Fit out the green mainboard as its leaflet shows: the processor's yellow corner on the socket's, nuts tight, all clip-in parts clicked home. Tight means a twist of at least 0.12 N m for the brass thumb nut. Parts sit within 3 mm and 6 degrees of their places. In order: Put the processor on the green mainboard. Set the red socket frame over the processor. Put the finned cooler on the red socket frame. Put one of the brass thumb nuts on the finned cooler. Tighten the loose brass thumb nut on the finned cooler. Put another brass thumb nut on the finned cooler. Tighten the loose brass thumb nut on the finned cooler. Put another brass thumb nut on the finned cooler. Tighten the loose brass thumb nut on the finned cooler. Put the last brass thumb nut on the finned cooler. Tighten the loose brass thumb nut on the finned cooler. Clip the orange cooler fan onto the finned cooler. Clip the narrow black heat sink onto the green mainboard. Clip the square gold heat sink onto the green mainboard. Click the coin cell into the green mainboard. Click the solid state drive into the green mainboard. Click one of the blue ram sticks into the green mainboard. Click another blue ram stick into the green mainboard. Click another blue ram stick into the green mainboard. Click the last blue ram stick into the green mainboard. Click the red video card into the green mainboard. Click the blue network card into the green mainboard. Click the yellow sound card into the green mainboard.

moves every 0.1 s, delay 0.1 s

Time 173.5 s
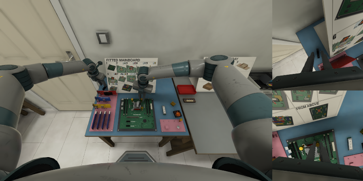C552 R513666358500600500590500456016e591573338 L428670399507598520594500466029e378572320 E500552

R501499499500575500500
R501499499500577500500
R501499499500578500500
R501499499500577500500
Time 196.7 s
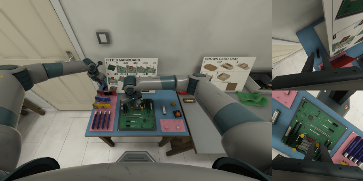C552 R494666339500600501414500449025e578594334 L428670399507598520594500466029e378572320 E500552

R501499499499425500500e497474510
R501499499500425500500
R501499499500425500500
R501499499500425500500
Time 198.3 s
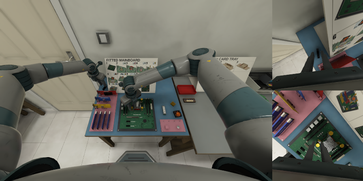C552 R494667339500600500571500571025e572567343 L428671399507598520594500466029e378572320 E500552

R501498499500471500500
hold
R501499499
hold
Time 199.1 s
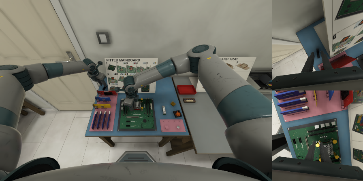C552 R494667339500600500537500593017e571564343 L428671399507598520594500466029e378572320 E500552

R501499499500572500500
R501499499500574500493e505516497
R501499499500575500504
R501499499500575500500
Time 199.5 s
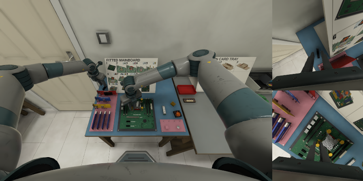C552 R494667339500600500595500531017e574571342 L428671399507598520594500466029e378572320 E500552

R501499499500575500500
R501499499500575500500
R501499499500575500500
R501499499500575500500
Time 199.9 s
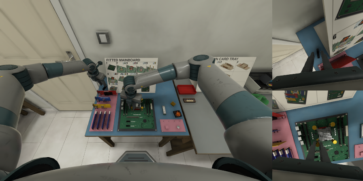C552 R494667339500600500591500459017e575575341 L428670399507598520594500466029e378572320 E500552

R501499499500575500500e504517495
R501499499500575500500
R501499499501575500500
R501499499501575500500
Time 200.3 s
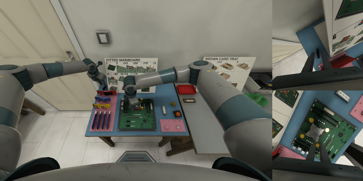C552 R494667339500600500529499404017e577581339 L428670399507598520594500466029e378572320 E500552

R501499499501575500500
R501499499501575500500
R501499499501575500500
R501499499501575500500
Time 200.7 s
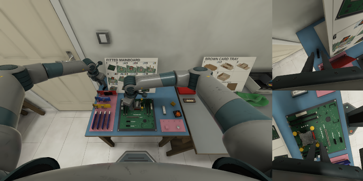C552 R494667339500600500448500415017e578588337 L428670399507598520594500466029e378572320 E500552

R501499499501575501500
R501499499501575501500
R501498499500575501500
R501498499500575500500
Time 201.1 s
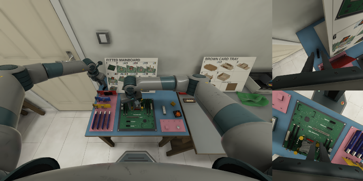C552 R494667339500600500401500483017e579597333 L428670399507598520594500466029e378572320 E500552

R501498499500575500500e497525487
R501498499500575500500
R501498499500571500500
R501498499500552500500
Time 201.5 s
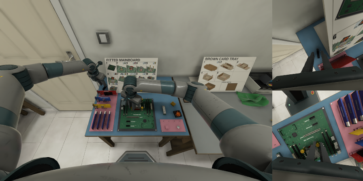C552 R494667339500600500429500570017e578608327 L428670399507598520594500466029e378572320 E500552

hold
hold
hold
hold
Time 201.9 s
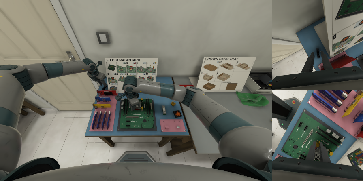C552 R494667339500600500457500590017e577611325 L428670399507598520594500466029e378572320 E500552

hold
R501498499500477500510
R501498499500453500508
R501498499500434500500
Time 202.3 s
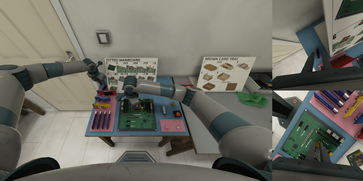C552 R494666339500600500440500580025e577608327 L428670399507598520594500466029e378572320 E500552

R501500499500428500500
R501500499500426500500
R501499498500425501500
R501499499499425501500
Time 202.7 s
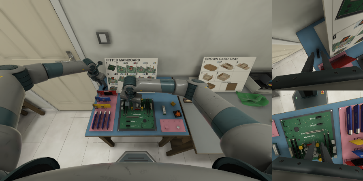C552 R494667339501600500402500521025e578602331 L428670399507598520594500466029e378572320 E500552

R501499499499425500500e500471513
R501499499500425500500
R501499499500425500500
R501499498500425500500
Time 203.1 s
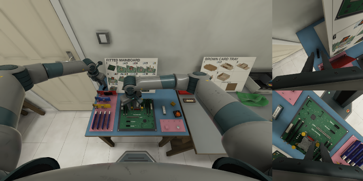C552 R494667339500600500420500440025e578593335 L428671399507598520594500466029e378572320 E500552

R501499499500425500500
R501498499500425500500
R501499499499425500500
R501499499499425500500
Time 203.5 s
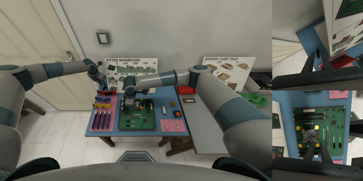C552 R494667339500600500492501400025e577585338 L428671399507598520594500466029e378572320 E500552

R501499499499425500500
R501499499500425500500
R501498499500425500500
R501499499500425500500
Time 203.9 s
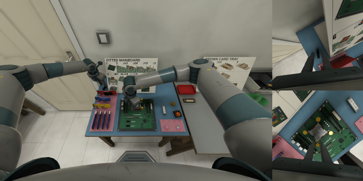C552 R494667339500600500570500428025e576579340 L428671399507598520594500466029e378572320 E500552

R501499499500426500500
R501499499499426500500
R501499499499425500500e493479505
R501499499500425500500
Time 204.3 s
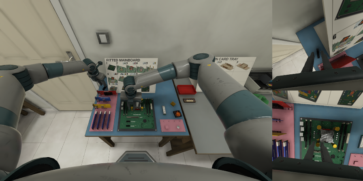C552 R494667339500600500599500515025e574571342 L428671399507598520594500466029e378572320 E500552

R500498499500425500500
R501498499500425500500
R501499499500429500500
R501499500500449500500
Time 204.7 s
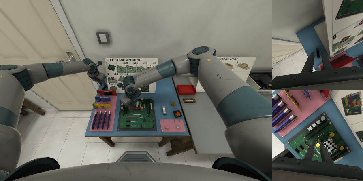C552 R494666339500600500555500584025e572565343 L428670399507598520594500466029e378572320 E500552

R501500499500471500500
R501499499
hold
hold
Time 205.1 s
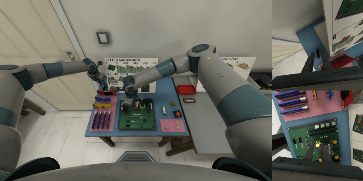C552 R494667339500600500532500595025e571564343 L428670399507598520594500466029e378572320 E500552

hold
R501499499500524500487
R501499499500548500500
R501499499500566500500
R501499499500572500500
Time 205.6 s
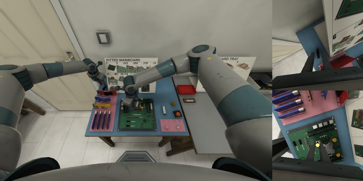C552 R494666339500600500559500581017e572566343 L428670399507598520594500466029e378572320 E500552

R501499499500574500493
R501499499500575500504e504515497
R501499499500575500500
R501499499500575500500
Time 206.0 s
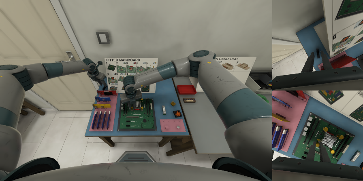C552 R494666339500600500599500511017e574571342 L428670399507598520594500466029e378572320 E500552

R501499499500575500500
R501499499500575500500
R501499499501575500500
R501499499501575500500
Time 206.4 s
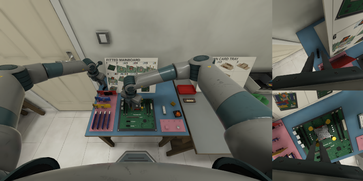C552 R494666339500600500574500433017e576577340 L428670399507598520594500466029e378572320 E500552

R501499499500575500500
R501499499500575501500
R501499499500575501500
R501499499500575500500
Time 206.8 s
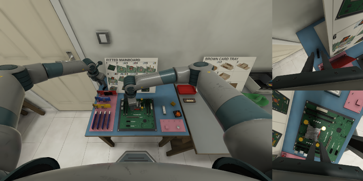C552 R494666339500600500498500400017e578585338 L428670399507598520594500466029e378572320 E500552

R501499499500575500500
R501499499500575500500
R501499499500576500500e501522491
R501499499500576500500
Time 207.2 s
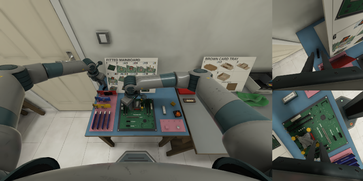C552 R494666339500600500431500427017e579591336 L428670399507598520594500466029e378572320 E500552

R501499499500575500500
R501499499500575500500
R501499499500575500500
R501499499500575500500
